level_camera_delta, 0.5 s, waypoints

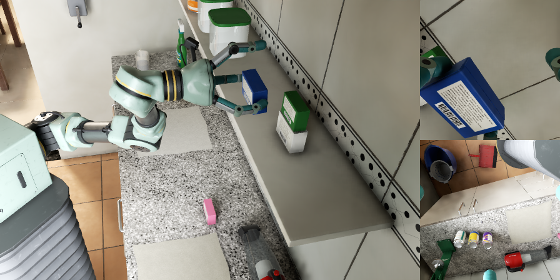R -477 569 404, 0 100 0, 53 0 85, 142, tips 0 -82 147, 71 41 147, -71 41 147. L 99 401 660, 98 2 22, 2 -100 0, 103, tips 0 71 147, 46 -26 147, -47 -27 146. Camera 2069, 2 65 76, 100 -3 0

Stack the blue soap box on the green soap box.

R500500500500500500500 L556504526498501506485t500500500i487502499m512503499
